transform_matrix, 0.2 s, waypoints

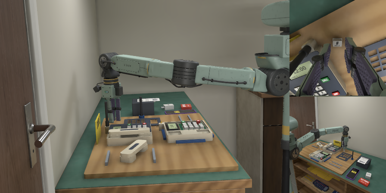R 862 -141 66, 0 0 -100, -43 -90 0, 28. Base. Camera 745 1412 436, -1 -98 -18, -100 2 -5
matrix: 0.904 -0.428 -0.004 0.862 -0.428 -0.904 -0.002 -0.141 -0.003 0.003 -1.000 0.066; gripper: 0.028
base: 0.000 0.000 0.000

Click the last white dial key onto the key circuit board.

matrix: 0.902 -0.431 -0.004 0.863 -0.431 -0.902 -0.002 -0.141 -0.003 0.004 -1.000 0.051
